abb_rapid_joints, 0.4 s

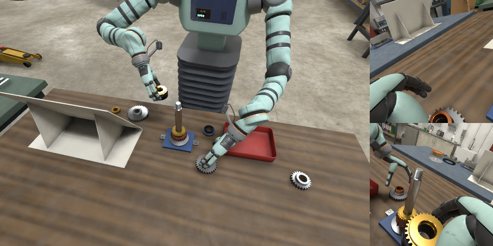R joints 37 55 -36 121 74 -71 73, 448 -123 175, -11 41 -91, 97 26 0, 51, tips 12 8 105, 18 71 105, 3 71 105. L joints 43 22 -21 68 69 -68 30, 603 111 74, -11 -40 -91, -97 26 0, 81, tips 13 10 103, 18 -89 104, 4 -89 105. Torso joints 298. Base. Camera 950 115 625, -63 -17 -76, -27 96 1
T_ROB_R: MoveAbsJ [37.0,54.5,-36.4,120.5,74.3,-71.0,72.7], vmax, fine, tool0;
T_ROB_R: g_MoveTo 50.9;
T_ROB_R: Set_thumb [11.5,7.6,104.7];
T_ROB_R: Set_index [17.7,71.4,105.4];
T_ROB_R: Set_middle [3.1,70.6,105.3];
T_ROB_L: MoveAbsJ [43.0,21.8,-20.7,68.2,69.3,-67.5,30.1], vmax, fine, tool0;
T_ROB_L: g_MoveTo 80.6;
T_ROB_L: Set_thumb [13.0,10.4,103.3];
T_ROB_L: Set_index [17.9,-88.7,103.8];
T_ROB_L: Set_middle [3.9,-89.0,105.2];
Set_torso [298.1];
Set_base [0.0,0.0,0.0];

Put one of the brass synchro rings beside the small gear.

T_ROB_R: MoveAbsJ [29.7,52.4,-37.7,117.3,67.1,-64.1,66.0], vmax, fine, tool0;
T_ROB_R: g_MoveTo 36.2;
T_ROB_R: Set_thumb [15.5,41.7,96.6];
T_ROB_R: Set_index [16.8,49.9,101.7];
T_ROB_R: Set_middle [4.5,58.4,102.8];
T_ROB_L: MoveAbsJ [40.0,21.3,-23.1,81.6,65.0,-73.9,43.6], vmax, fine, tool0;
T_ROB_L: Set_thumb [12.4,11.0,103.0];
T_ROB_L: Set_index [17.8,-89.3,104.2];
T_ROB_L: Set_middle [3.8,-88.4,105.1];
Set_base [-0.1,0.1,0.0];
